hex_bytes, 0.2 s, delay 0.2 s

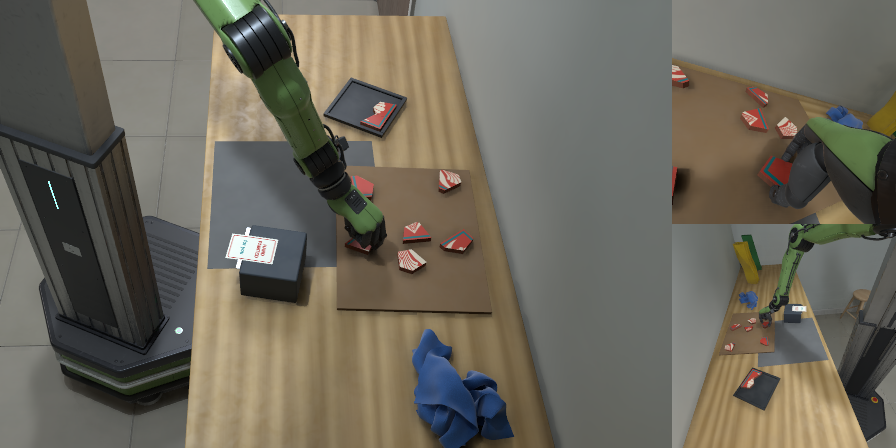R 123 1204 968, 6 100 4, 81 -3 -58, 22, tips 15 21 124, 15 74 125, 6 43 71, -10 40 63. Base. Camera 1231, 4 77 64, 100 -6 0

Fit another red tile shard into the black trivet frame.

80380C75E6DB760801EDE8008008007FE7EF7FC8008077F2800800800800800800
